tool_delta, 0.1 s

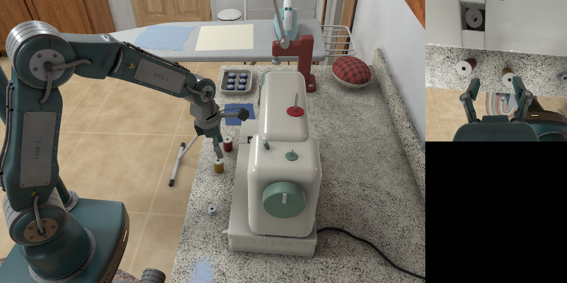R -33 669 730, 21 98 0, -1 0 -100, 56. Camera 736, -5 66 75, 100 8 0

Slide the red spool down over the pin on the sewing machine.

R508459502500500500500
